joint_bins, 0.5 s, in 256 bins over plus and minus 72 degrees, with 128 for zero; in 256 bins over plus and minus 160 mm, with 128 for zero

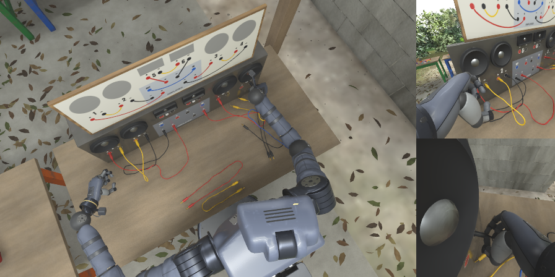R joints 30 28 -19 82 -1 -84 120, 643 -391 118, 56 13 -82, -8 -98 -20, 0, tips 14 38 106, 18 58 109, 7 45 63, -11 43 56, -22 42 51. L joints -4 59 9 88 112 -54 -29, 504 418 206, 15 -57 -81, -93 19 -31, 12, tips 17 -28 106, 17 -66 108, 7 -44 74, -10 -40 66, -21 -39 60. Torso joints 805. Base. Camera 171 118 1355, 26 -13 -96, -47 -88 0

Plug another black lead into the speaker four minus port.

123 132 128 136 131 128 128 0 128 128 128 128 128 128 128 128 128 128 128 128 128 128 128 126 128 130 129 128 128 128 30 128 128 128 128 128 128 128 128 128 128 128 128 128 128 128 128 128 128 128
